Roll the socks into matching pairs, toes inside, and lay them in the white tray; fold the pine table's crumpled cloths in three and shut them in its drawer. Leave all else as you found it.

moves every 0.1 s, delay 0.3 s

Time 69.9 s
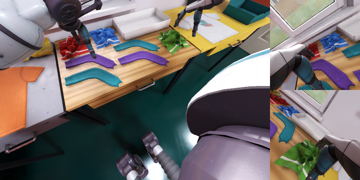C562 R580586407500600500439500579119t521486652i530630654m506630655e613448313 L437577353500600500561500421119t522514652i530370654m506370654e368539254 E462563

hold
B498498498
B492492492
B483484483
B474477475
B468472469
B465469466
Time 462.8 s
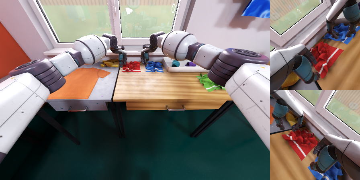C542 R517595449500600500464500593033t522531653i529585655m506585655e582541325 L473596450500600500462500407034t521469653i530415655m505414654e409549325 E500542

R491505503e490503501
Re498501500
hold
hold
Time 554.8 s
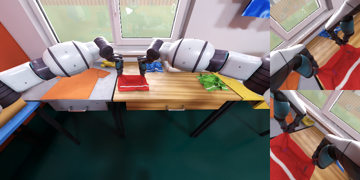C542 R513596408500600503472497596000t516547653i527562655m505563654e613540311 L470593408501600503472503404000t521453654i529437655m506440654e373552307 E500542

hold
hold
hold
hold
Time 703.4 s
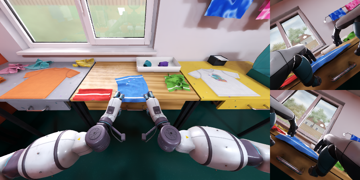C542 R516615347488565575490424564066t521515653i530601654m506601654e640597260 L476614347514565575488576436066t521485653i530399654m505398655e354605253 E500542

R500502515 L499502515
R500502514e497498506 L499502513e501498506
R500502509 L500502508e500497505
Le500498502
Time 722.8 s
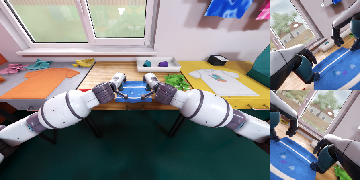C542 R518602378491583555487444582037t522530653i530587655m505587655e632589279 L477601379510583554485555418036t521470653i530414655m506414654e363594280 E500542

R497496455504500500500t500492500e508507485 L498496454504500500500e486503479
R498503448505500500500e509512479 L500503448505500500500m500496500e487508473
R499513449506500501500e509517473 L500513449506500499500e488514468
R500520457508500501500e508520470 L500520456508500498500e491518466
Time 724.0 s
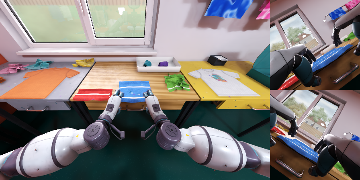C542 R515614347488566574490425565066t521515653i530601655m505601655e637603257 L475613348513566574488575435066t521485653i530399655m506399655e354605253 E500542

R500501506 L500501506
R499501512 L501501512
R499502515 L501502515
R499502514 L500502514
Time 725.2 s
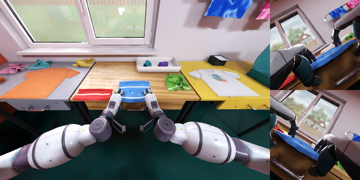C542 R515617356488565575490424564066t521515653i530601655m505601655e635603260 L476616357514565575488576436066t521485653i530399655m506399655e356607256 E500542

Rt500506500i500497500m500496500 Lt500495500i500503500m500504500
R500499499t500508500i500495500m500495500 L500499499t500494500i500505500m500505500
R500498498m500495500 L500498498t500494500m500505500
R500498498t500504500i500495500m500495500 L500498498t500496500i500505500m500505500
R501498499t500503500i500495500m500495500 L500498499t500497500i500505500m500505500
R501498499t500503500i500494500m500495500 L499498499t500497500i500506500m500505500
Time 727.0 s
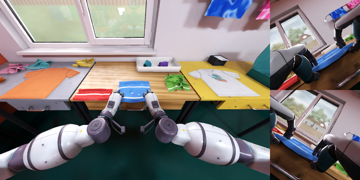C542 R515613354488565575490424564022t522535654i530576655m506579655e636602260 L475613354514565575488576436025t522468653i530424655m506421655e355605256 E500542

R501499497t500506500i500492500m500495500 L500499497t500495500i500507499m500505500
R501499497t500506500i500493500m500494500 L500498497t500495500i500506500m500505500
R501499498t500506500i500493499m500494500 L500498498t500495500i500505500m500505500
R500499498t500506499m500494499 L500499498t500495500i500505499m500505500
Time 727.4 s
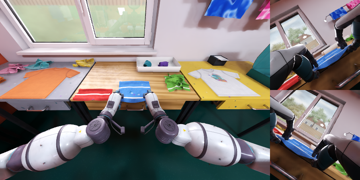C542 R515612353488565575490424564008t521542654i530568655m506573655e637602259 L475612353514565575488576436012t522463653i530432655m506428655e354604255 E500542

Rt500507499m500494499 Lt499495500i500504499m500506500
R500499499t500503499m500494500 L500500499t499495500m500506500
Rt500504499m500499500 Lt500494500
Rt500508498i499492498m501499499 Lt500493499m500504499
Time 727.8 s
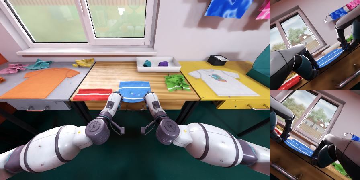C542 R516612352488565575490424564000t521546654i530565656m506566655e637602259 L475611353514565575488576436002t522457653i530437655m506433655e354604255 E500542

Rt501513497i499490497m501498498 L500500500t500495499i500504499
Rt501514496i499489496m500496498 Lt500491497i500506498m500505497
Rm500496498 Lt501487496i499509497m500507497
hold
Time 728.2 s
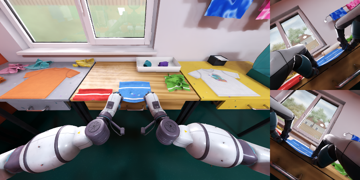C542 R516612352488565575490424564000t521546654i530564655m506565655e637602259 L475611352514565575488576436000t522456654i530437655m506436656e354604255 E500542

hold
hold
R500500496501500500500 L500501496501500500500
R500500492502500500500e502500496 L500501492
R500500487503500500500e502502494 L500501487503500499500
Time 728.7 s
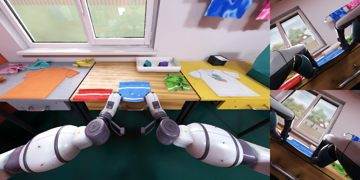C542 R516612352488565575490424564000t522547654i530565656m506564655e637602259 L475611352514565575488576437000t521455654i530438655m505437656e354604255 E500542

R499500483504500501500e502504491 L500501483504500499500
R499501480505500501500e502506488 L500502480504500499500
R500500478505500501500e503505487 L501500478505500499500
R500502476505500501500 L501502476505500499500e497503485
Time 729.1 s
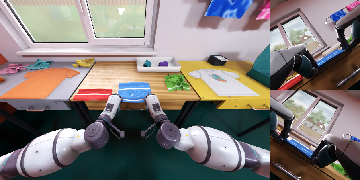C542 R515612347487562577490421561000t522547654i530565656m506564654e638603256 L475611347514562577488579439000t521455654i530438655m505441654e353605251 E500542

R500502475505500500500 L500502474505500499500e496503484
R500503473505500500500 L500503473505500499500e496503482
R500504473505500501500 L500505473505500500500e497505482
R499504478504500501500 L500504478504500500500e498504485
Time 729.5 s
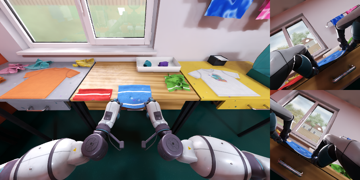C542 R515612337487556582491417555000t522547654i530565656m506564654e639605250 L475611338515556582490583445000t521455654i530438655m505441654e351607245 E500542

R500503486503500500500 L501503485503500499500e499503490
R500499497 L500498497
R500494506 L500494507500500500500
R500488515 L500489515
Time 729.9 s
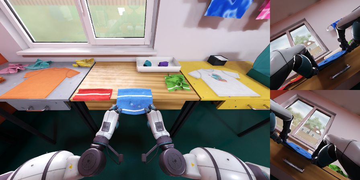C542 R515613328486551585492414550000t522547654i530565656m506563654e640607245 L475612328516551585491586450000t521455654i530438655m505441654e350608239 E500542

R500485520499500500500 L500485520499500500500
R500483521498500500500 L500483521499500500500
R500483521498500500500 L500482521498500500500
R500483521496500500500e498490519 L500483521496500501500e501491521
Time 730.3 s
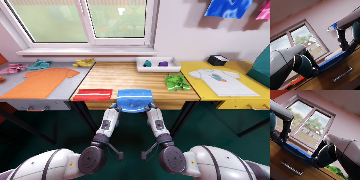C542 R515609333486551585492414550000t522547654i530565656m506563654e639606247 L475608333516551585491586450000t521455654i530438655m505441654e351607242 E500542

R500484521493500499500e498487522 L499483521493500501500e501488525
R500483521489500498500e498485525 L499484521489500502500e502486527
R500484520487500498500e497483526 L500485521487500502500e503485530
R500486519486500498500e496481527 L500486520486500502500
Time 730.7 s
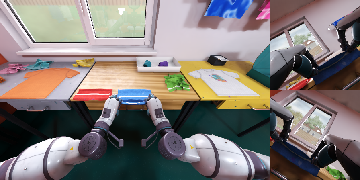C542 R515602342487556582491417555000t522547654i530565656m506563654e639602255 L475601342515556581490583445000t521455654i530438655m505441654e352604250 E500542

R500490519485500497500e495481527 L500489519485500503500
R500492518484500497500e494482526 L500492517484500503500
R500494517484500498500e494482525 L500494516484500502500
R500495515484500498500e493482524 L500495516483500502500
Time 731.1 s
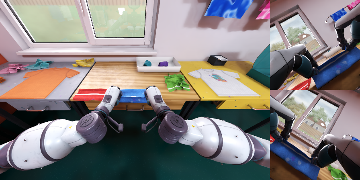C542 R515597350489572569488430571000t522547654i530565656m506563654e637595266 L475597350513572569487570430000t521454654i530438655m505441654e353597263 E500542

R499496515483500497500e492481525 L500495516483500503500
R500496515482500497500e490482525 L500495515483499503500
R500497515482500497500e489483525 L501497514482500503500
R499499515483500497500e489484523 L501498515482500503500
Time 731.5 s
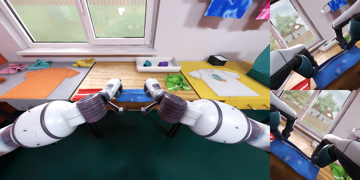C542 R515596356492586550486449585000t522547654i530565656m506563654e634588277 L475595356509586550484551415000t521454654i530438655m505441654e357590274 E500542

R499499515483500497500 L500498515483500503500
R499500514483500498500 L500500515483500503500
R500502514483500498500 L500503514483500502500
R500504515483500497500 L500504515484500502500
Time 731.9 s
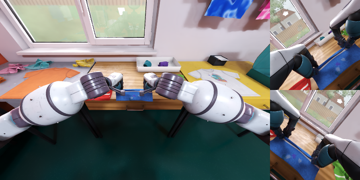C542 R515596361496596527484472595000t522547654i530565656m506563654e629582286 L475595361504596527482527405000t521454654i530438655m505441654e362585285 E500542

R500506515483500497500 L501506514484500503500
R499507513484500497500 L500506513483500503500
R500507513484500497500 L500507513483500503500
R500508512484500497500e483492517 L500507512484500503500
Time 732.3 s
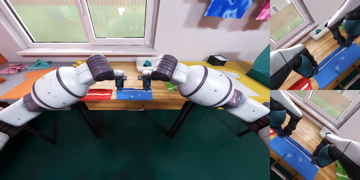C542 R516598366500600503484497599000t522547654i530565656m506563654e623578295 L475597366500600503481503402000t521454654i530438655m505441654e369581294 E500542

R499508512484500497500e482492517 L501508512484499503500
R499509510485500498500 L501509510485500503500
R500508509487500498500 L500508509487500502500
R500507506490500498500 L500507506490500502500
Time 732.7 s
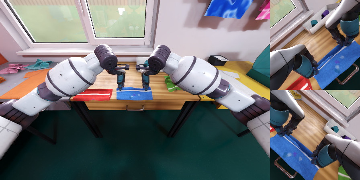C542 R515601370504598479484521596000t522547654i530565656m506563654e615575302 L475600370496598479482478404000t521454654i530438655m505441654e377579302 E500542

R500505504493500498500 L500505504493500501500
R500503502496500499500 L500503502496500501500
hold
hold
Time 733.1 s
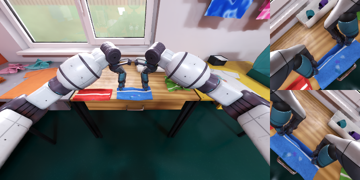C542 R515603372506593464485537592000t522547654i530565656m506563654e610574306 L475603372493593463483463409000t521454654i530437655m505441654e383578306 E500542

R500499500
Rm500498499 L499500500501500500500m501501499
R500499501501500500500t500505498i500497499m500504500 L499499501t501496498i500500499m500494500
R500498502t500491499i500515502m500515501 L500498502501500500500t500509500i500485502m500485501
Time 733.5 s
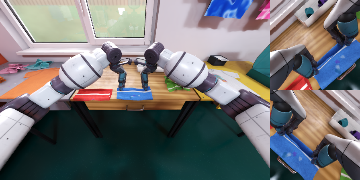C542 R515604372506592462485538591000t522547654i530565656m506563654e609574306 L475603373493592462483462409000t521454654i530437655m505441654e384578307 E500542

R501497503502500500500t500482499i500521499m500518500 L500497503502500500500t500518500i500482500m500471503
R500497504503500501500t500481500i500521500m500520500 L500497504503500499500t500519500i500479500m500478500
R500495507504500501500i500514498 L500495507504500499500t500512500i500485499m500487499
R500493509505500501500i500505499 L500493509505500499500i500492499
